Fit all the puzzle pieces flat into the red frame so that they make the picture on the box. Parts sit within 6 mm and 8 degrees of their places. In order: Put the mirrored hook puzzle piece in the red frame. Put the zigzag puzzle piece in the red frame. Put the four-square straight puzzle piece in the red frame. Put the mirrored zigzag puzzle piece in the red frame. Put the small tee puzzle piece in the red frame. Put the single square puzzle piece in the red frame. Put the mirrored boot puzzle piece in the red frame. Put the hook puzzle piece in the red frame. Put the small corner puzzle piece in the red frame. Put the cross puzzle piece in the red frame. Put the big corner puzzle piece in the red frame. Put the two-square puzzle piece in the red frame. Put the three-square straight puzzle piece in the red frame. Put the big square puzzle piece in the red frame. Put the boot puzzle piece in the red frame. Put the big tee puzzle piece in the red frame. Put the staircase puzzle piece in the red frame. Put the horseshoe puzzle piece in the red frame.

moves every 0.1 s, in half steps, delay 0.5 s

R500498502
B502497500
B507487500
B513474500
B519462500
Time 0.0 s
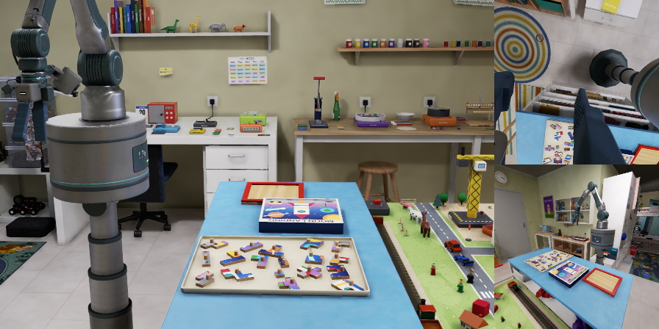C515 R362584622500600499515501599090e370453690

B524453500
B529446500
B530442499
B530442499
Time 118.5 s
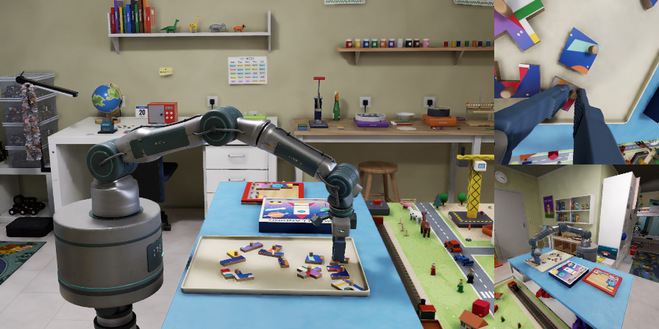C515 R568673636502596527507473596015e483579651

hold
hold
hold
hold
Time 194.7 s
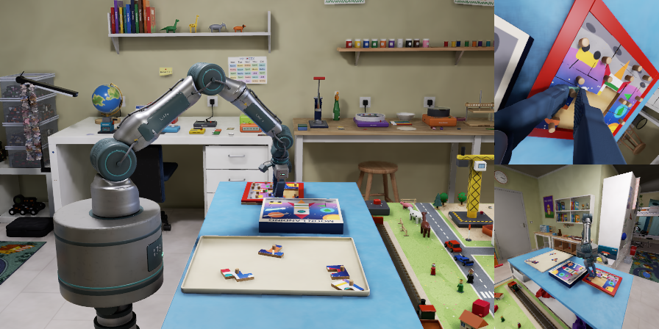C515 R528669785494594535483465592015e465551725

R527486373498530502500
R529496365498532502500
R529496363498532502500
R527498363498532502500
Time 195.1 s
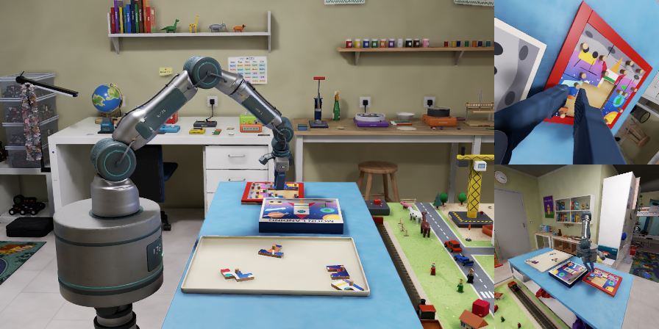C515 R530660775497594534494465594015e462545719

R529498363498530502500
R527498363498530502500
R529498363496532501500
R529498363496532501500
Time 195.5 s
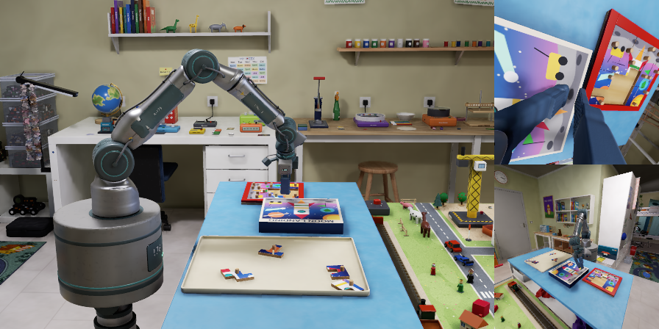C515 R536659749503594534515466593015e462540706

R529498363496532501500
R529498363498532502500
R529498363498532502500
R529498363496532501500
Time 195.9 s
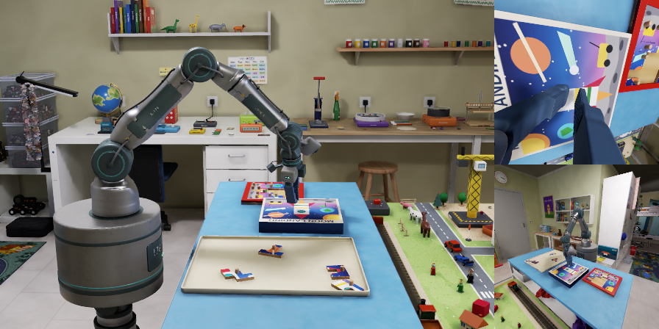C515 R543659721509594532535467588015e463538693

R529498363496532499500
R529498363496532499500
R529498363496532499500
R529498365496532501500
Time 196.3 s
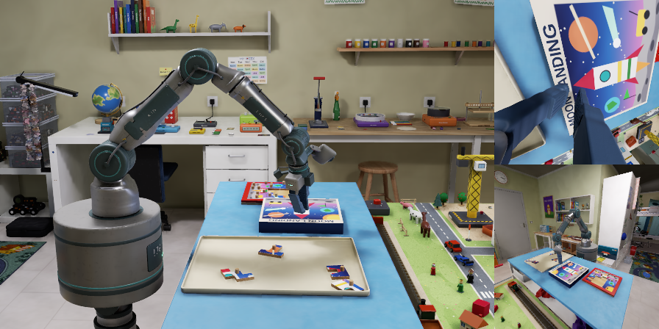C515 R549659694515595528554469578015e464540681

R529498365498532502500
R531498363498532500500
R529498363496532499500
R529496365496532499500
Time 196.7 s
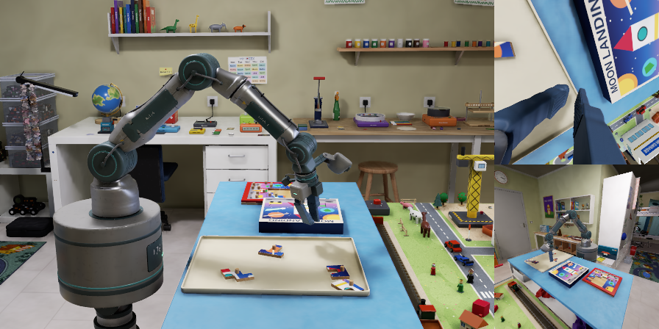C515 R556659666520595522570470564015e466543669

R529498365496532499500
R529498363496532499500
R529500365496532499500
R526506377496532499500
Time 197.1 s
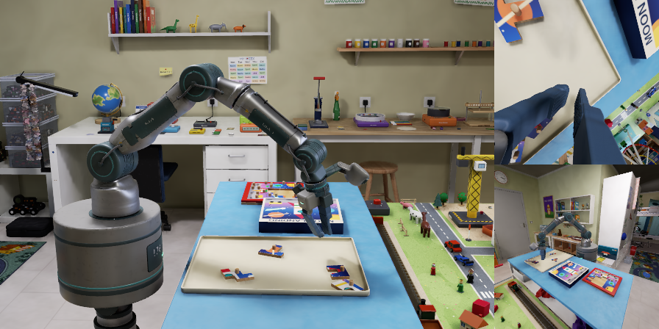C515 R562659638523596517583471547015e469551657

R523516390496530499500
R520526416496528499500
R515534440497526497500
R509532469497520497500
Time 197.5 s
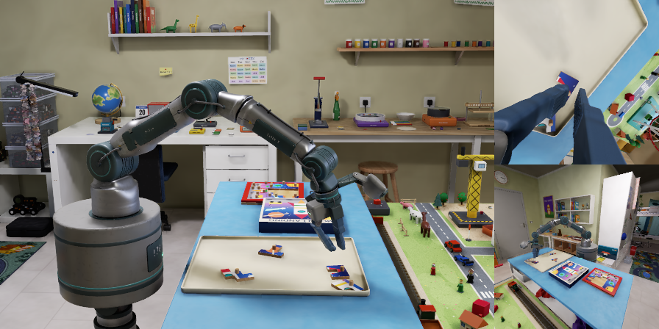C515 R568659610526596510592473528015e472563644

R501522486496514499500
R498510498496508499500
hold
hold
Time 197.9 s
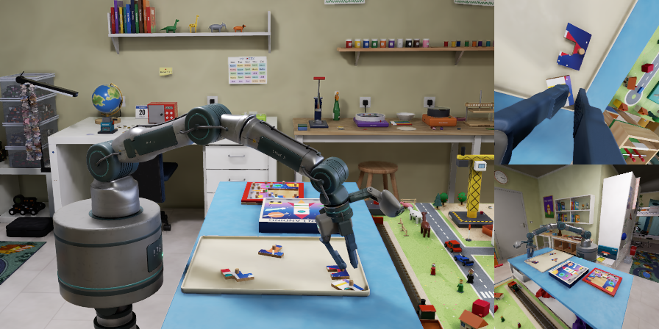C515 R572664591527596504596473509015e475578636

hold
hold
hold
R499498506
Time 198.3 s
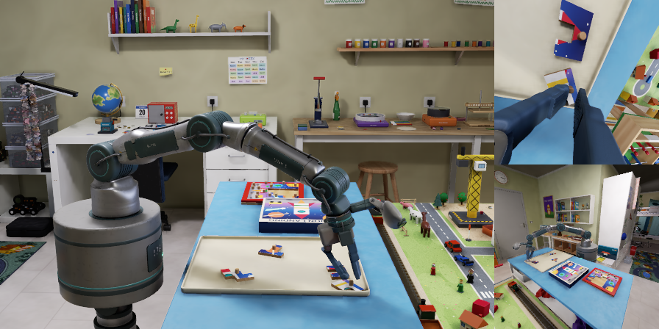C515 R573668589528596500596472503015e476580636

R498498508
hold
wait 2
R497504503502500500500
R497510505
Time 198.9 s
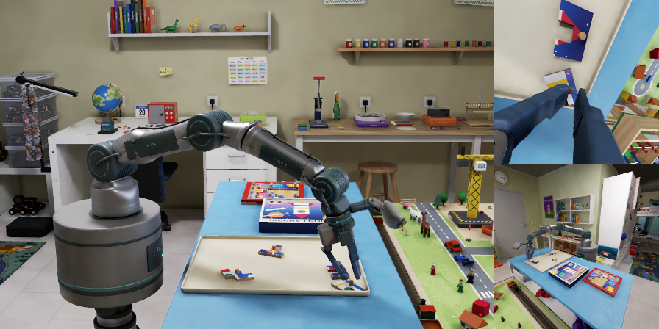C515 R573668590528596500596472503015e476579636

R497516505
R497514503
R495512503
R496510501
R496506501
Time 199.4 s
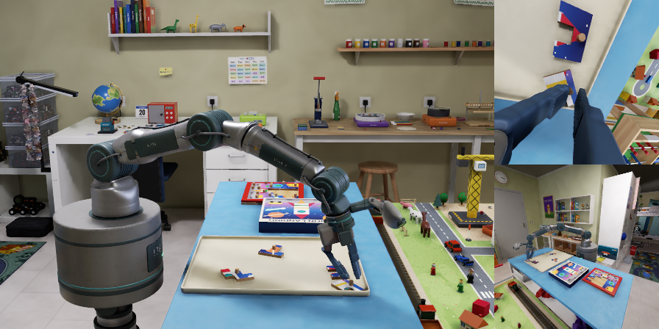C515 R573669590527596501596473503015e476580636

R498504502
hold
hold
hold
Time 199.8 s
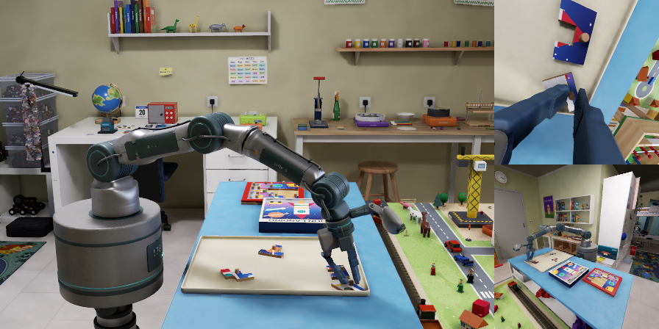C515 R573672590527596501596473503015e477581636

R497498503500500500494
hold
hold
hold
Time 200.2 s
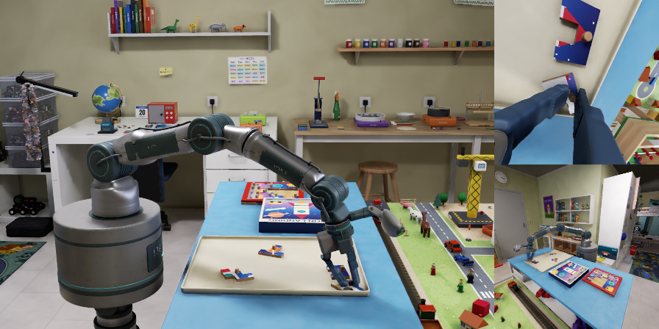C515 R573673590527596501596473503015e477582636

hold
hold
R497494503
R497486503
R498472502
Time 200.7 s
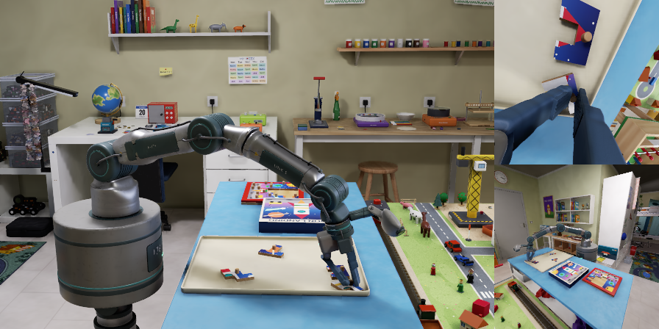C515 R573673590528596501596472503010e477582636

R499460504
R495452513500498500500
R492450529500494500500
R488450559500490500500
R484458586500488500500
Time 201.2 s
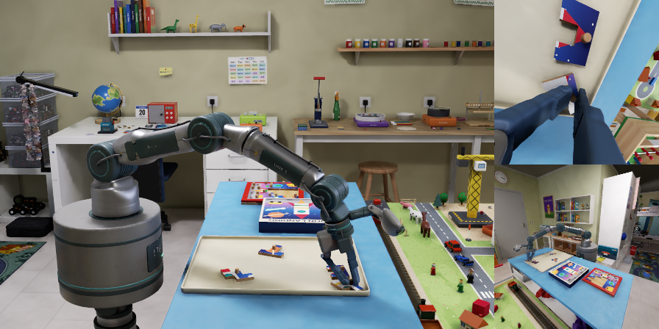C515 R572671590527596501596473503010e476581636

R477472616500486500500
R474484631500486500500
R472494639502484500500
R472496639502484500500
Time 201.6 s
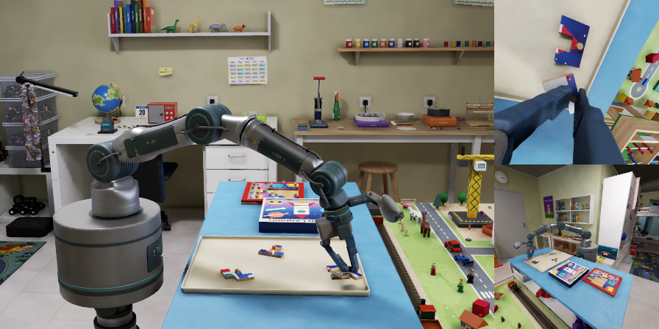C515 R571662595528596502596472506010e474572639

R471498637502484502500
R470496639502484502500
R472496639502482500500
R472496639502482500500
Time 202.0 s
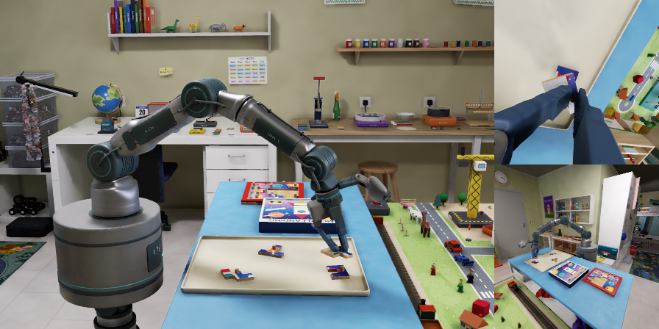C515 R567659620528596504595472516010e470555652

R472496639500484500500
R473498637500484500500
R473496637502484500500
R471498637502482500500
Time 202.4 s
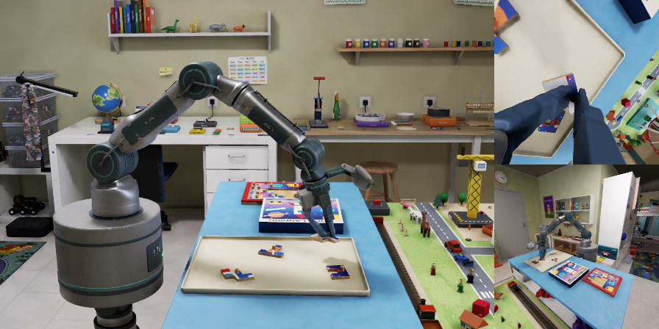C515 R561659648527596508592472527010e467545665

R473496637502484500500
R471498637502484500500
R473496635502484500500
R473498637502482500500
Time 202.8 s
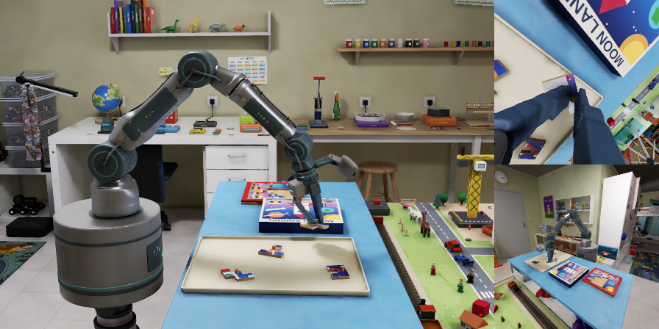C515 R556659676526596511589472537010e464539677

R473498637502482500500
R473496635502484500500
R471496635502484500500
R471496635502484498500
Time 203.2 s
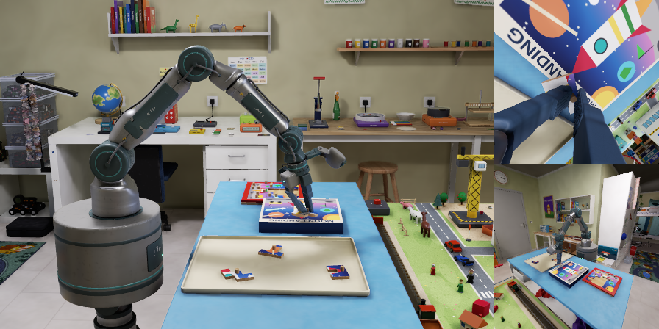C515 R550659703524596514584472547010e461537690

R471498635502484498500
R473496635502484500500
R473498635502482500500
R473496635502482500500
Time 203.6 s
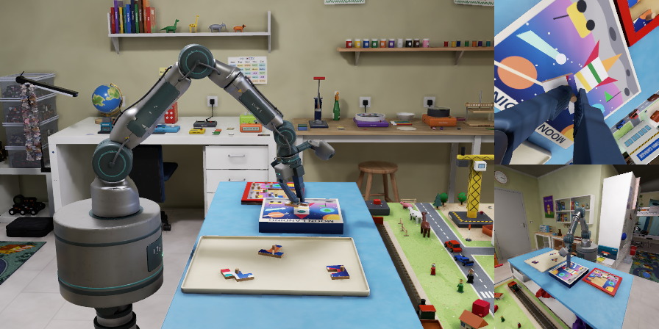C515 R545659731522596517578472556010e459537702

R472496633502484498500
R473496635502484498500
R471498635502484498500
R474500631502484500500
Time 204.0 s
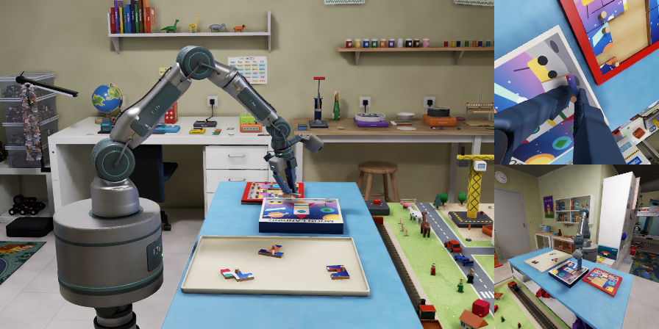C515 R540659759520596519571472565010e458539715

R476508613502484500500
R480516594502486498500
R486524565502490498500
R489526541502492498500
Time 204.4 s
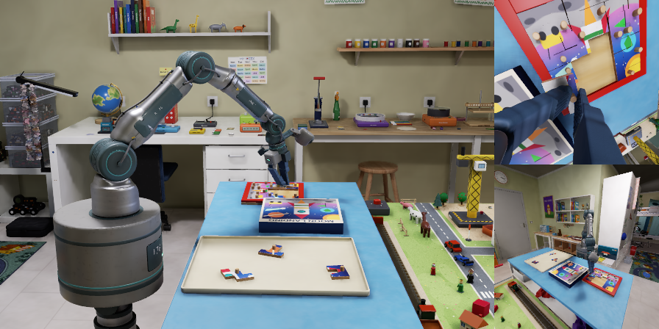C515 R534659787519596522563472572010e456545728

R494528517
R497524505
R498514498
hold
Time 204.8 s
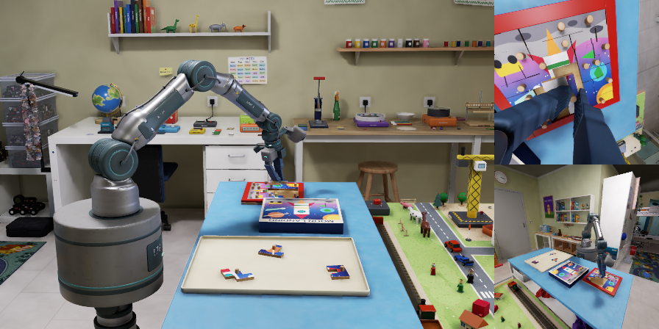C515 R530662806517596523557471577010e456551737

hold
hold
hold
hold
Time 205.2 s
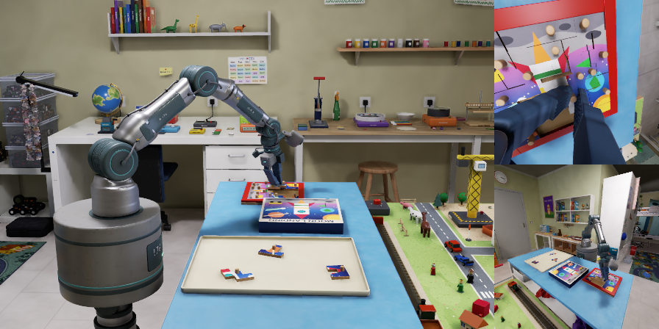C515 R529667810516596524554471579010e457555741

hold
R499498496
hold
R497496495
R497496497
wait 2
R500500500502500500500
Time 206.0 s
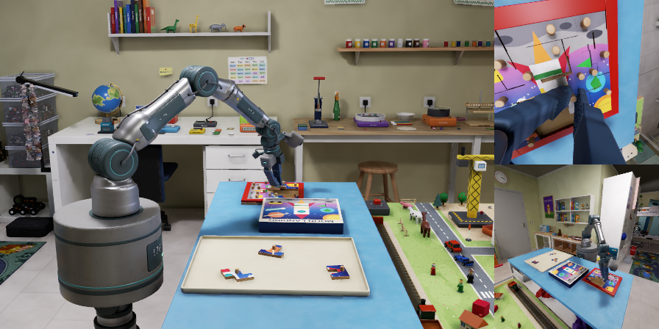C515 R530668809516596524554471579010e458556741

R500504500504500501500
R498508500
R496510499
R496510501
R496508501
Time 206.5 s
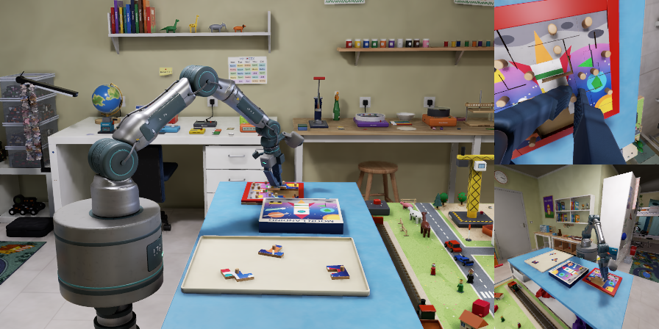C515 R529668809516596524554471579010e458556741

R496504499
R497502497
hold
hold
